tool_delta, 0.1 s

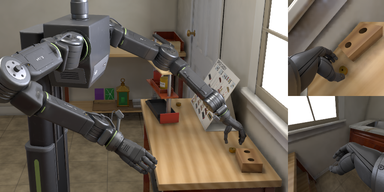R 23 584 1071, 54 71 45, 64 0 -77, 24, tips 13 21 104, 18 58 106, 3 58 105, -11 58 103, -23 60 91. L 396 742 1542, 0 100 0, -100 0 9, 46, tips 13 -10 105, 18 -69 105, 3 -69 105, -10 -69 102, -23 -70 92. Base. Camera 796, 0 33 94, 100 -1 0

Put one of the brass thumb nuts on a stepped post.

Rt500500500i500501499m500500500r500500500l500499500 L496500509500500500501t500500500i500499500m500500500r500500500l500500500 B500500500
